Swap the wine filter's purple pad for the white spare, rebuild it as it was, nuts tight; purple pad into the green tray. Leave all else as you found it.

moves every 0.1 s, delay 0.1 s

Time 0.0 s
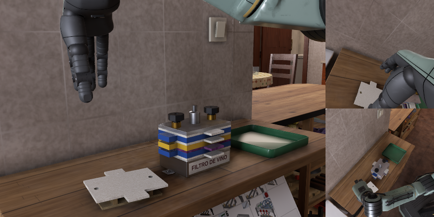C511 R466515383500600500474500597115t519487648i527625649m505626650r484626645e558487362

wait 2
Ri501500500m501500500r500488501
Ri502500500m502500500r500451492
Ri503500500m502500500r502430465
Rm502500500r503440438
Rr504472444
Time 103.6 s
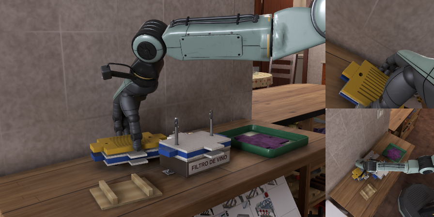C511 R476552444500600500458500591094t520499649i527612650m506612650r484612645e574488390

R503471499t499526501i500485501m500492500
R510467498500498500500t499525501
R518466497500497500500t499524501i500486501
R525467496500496500500m500493500
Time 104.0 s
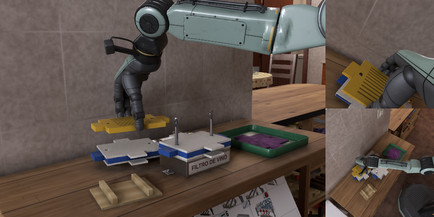C511 R479540443500600500457500590094t520499649i527612650m505612650r484611645e577490390

R531470495500495500500t499524501
R537477494499494499500
R545487493499493499500
R549497493500493499500
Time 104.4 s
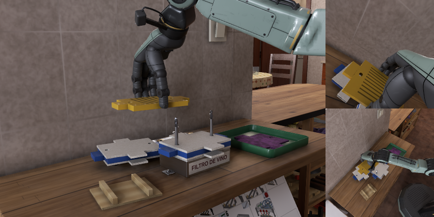C511 R494528440499600500449499586095t520499649i527612650m505612650r484611645e588497387

R550502492500492499500
R544505493499493499500
R531509495499495499500
R517509498
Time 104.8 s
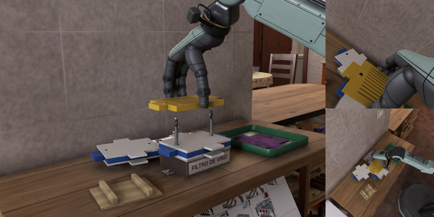C511 R515530436499600500440499580094t520499649i527612650m505612650r484611645e609507382

R506505499
hold
Rt498524501
hold
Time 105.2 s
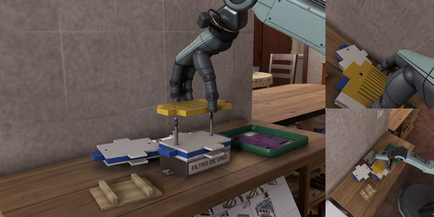C511 R516532436500600500440500580094t520499649i527612650m505612650r484611645e610507381

R500501500500499500500
R500505500500498500500
R500508500500498500500
R500508501
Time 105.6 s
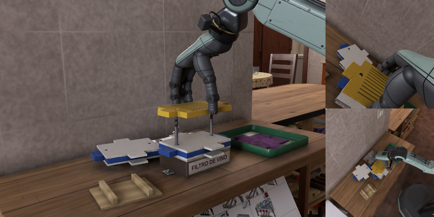C511 R516533436500600500438500579095t519499649i527612650m505612650r484611645e610507381

R501509501
R501512500
R500514500
R500514499t500525501i500485501m500491500r500496500
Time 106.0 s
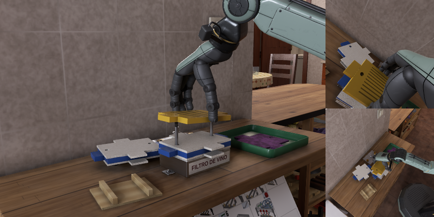C511 R516538436500600500438500578095t518499649i527612650m505613650r484609645e612508380

R500510499
R501504500
Rt501526500i500484501r500499500
Rt501527500r500501500
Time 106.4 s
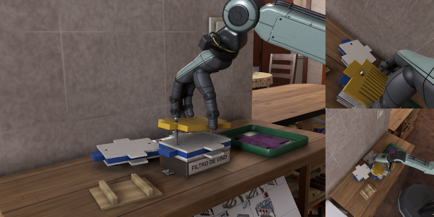C511 R516542436500600500438500578094t519499649i527612650m505613650r484606645e613508380

hold
R500504500t501526501
R500512500t501524501i500484501
R500518500
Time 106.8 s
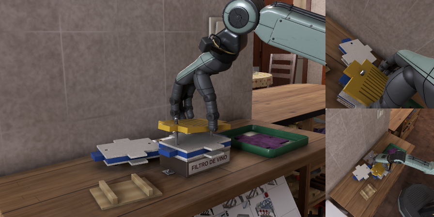C511 R516544436500600500438500578094t518499649i527612650m505613650r484607645e614508380

R500519499
R500514499
R500506500
R501504500
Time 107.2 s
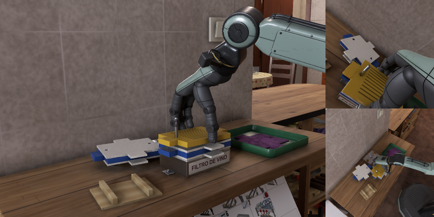C511 R516549436500600501438499578094t519499649i527612650m505613650r484607644e615509379

hold
hold
Rt500513501i500492501m500495500
Rt500501500i500499500m500499500r500500501
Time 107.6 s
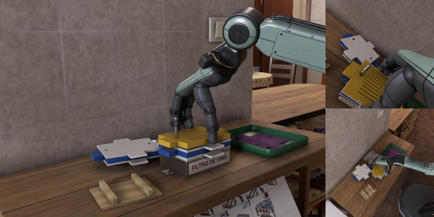C511 R516549436500600502438499578094t519499649i528612650m505613650r484607644e615509379

Rt500499500i500501500m500501500r500501500
hold
Rt500500501i500501500m500501500r500502500
R500501500t500499500i500501500m500501500r500503500
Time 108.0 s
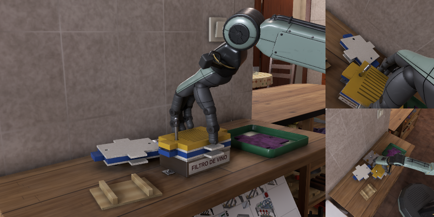C511 R516550436500600501438499578098t519497649i528614650m505614650r484607644e615509379

R500494500t500496500i500504500m500505500r500507500
R500485500t500492499i500506501m500509500r500510500
R497475501499501500500t500489497i500511498m500511498r500516501
R492469501500502500500t500488495i500512496m500512496r500515498
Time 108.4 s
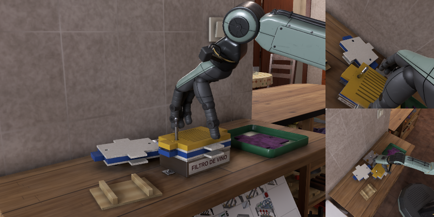C511 R516545436500600500438500578111t519491649i528620650m505621651r484616644e614509379

R481468503500503500500t500487494i500512494m500511495r500517496
R468469505500505500500t500487493i500512493m500511494r500513494
R459476507500507499500t503489493i500511492m500511493r500511494
R454486507500508499500t501489494i499512492m500511492r500509494
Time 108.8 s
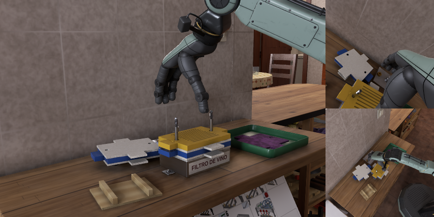C511 R503531439500600500445500583115t520474640i528637642m505637643r484637639e598503385

R455503507500507500500t498493495i499509493m500509493r500509493
R460518506500507501500t498495497i500505496m500505496
R466529505500506501500
R471533505501505501500
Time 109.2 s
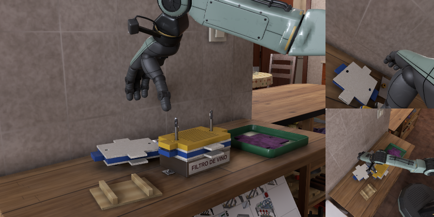C511 R485537442501600499454501589115t519466636i527645635m505646636r484646632e582494389

R476535504501504501500
R480536502500503501500
R487531502
R495521501501501501500
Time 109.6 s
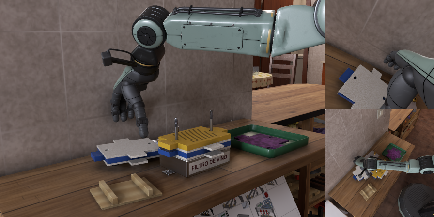C511 R477550444501600499458501591115t519466636i528645635m505646636r484646632e575488390

R500511500
R501504499
R502502500500500501500
hold
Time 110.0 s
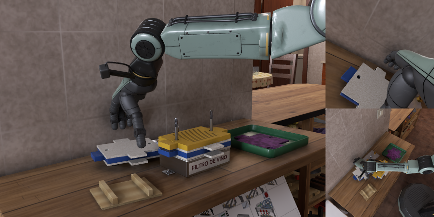C511 R476554444500600500459500591115t519466636i528645635m505646636r484646632e573487390

hold
R500500500
R500501499
R499505499500501500500
R499509500500502500500
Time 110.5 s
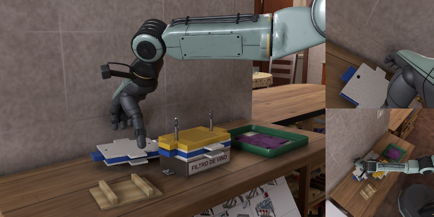C511 R476554444500600500459500591115t519466636i528645635m505646636r484646632e574487390

R499512500
R500514500
R501512500
R501508500
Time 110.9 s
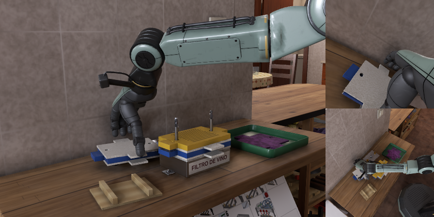C511 R476560444500600500460500592115t519466636i528645635m505646636r484646632e572486391

hold
hold
hold
R500500500t500504502i500497503m500496503r500497503
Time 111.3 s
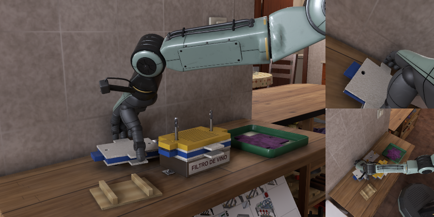C511 R476562444500600500460500592115t519466636i528645635m505646636r484646632e572485391

Rt500508504i500494505m500495504r500493506
Rt500511506i500493506m500495504r500495504
Rm500495504r500494504
Rt500498500i500499501m500495504r500496503
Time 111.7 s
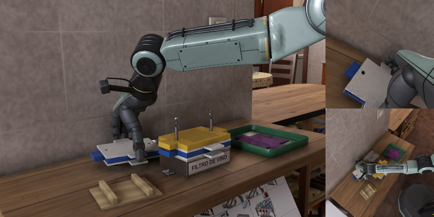C511 R476562444500600500460500592115t519473640i528640640m505641640r484640637e572485391

Rt500499499i500494502m500498500r500495504
Rt501513505i499487505m500495500
Rt501529509i499482506m500493500
R500495500t501529509
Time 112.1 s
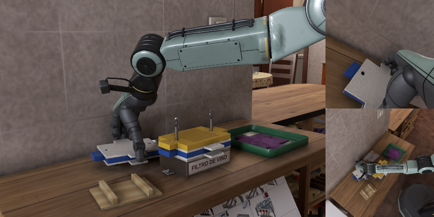C511 R476562444500600500460500592115t519473640i527637642m505637642r484635641e572485391

R500487500t501530508i500480507m500490504r500498501
R500480500t501527507i500480507r500496502
R501474500t501525506i499481507m500490503
R501471500t500522506i499482506m500491502
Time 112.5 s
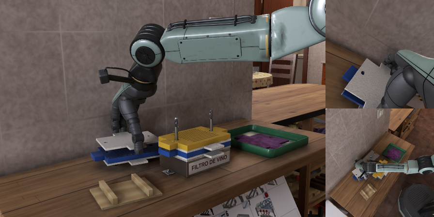C511 R476555444500600500460500592115t520476641i528638642m505638643r484632642e573487390

R502469500t500519505i499485505m500493501
R509470499500498500500t499516505i500487505
R518471498500496500500t499513504i500488504m500494501
R526472496500496499500t499510503i500489504m500494501
